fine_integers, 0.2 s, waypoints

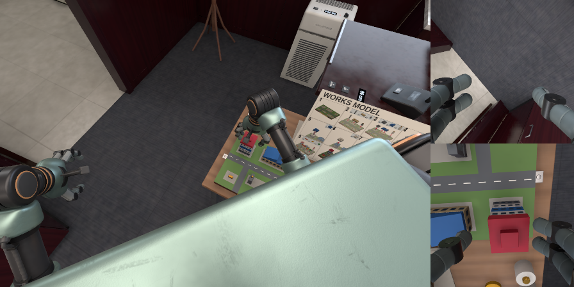R 401 -295 158, 3 -4 -100, 77 64 0, 65, tips 0 -42 145, 12 41 146, -12 41 147. L 427 266 305, 46 0 -89, -88 16 -45, 66, tips 0 42 145, 12 -41 147, -12 -41 147. Base. Camera 112 -24 830, 43 -18 -89, -38 -92 0
40090,-29509,15771,13193,27976,-320,6547,0,-4175,14528,1151,4078,14641,-1151,4085,14671,42719,26595,30460,-17806,20941,-4263,6553,0,4186,14522,1152,-4076,14660,-1151,-4076,14656,0,0,0

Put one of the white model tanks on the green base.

45085,-32521,15177,12845,27552,-677,6638,0,-4245,14514,1152,4128,14642,-1151,4142,14670,42681,26590,30475,-17797,20936,-4255,6648,0,4258,14523,1151,-4157,14659,-1152,-4027,14655,0,9,-1
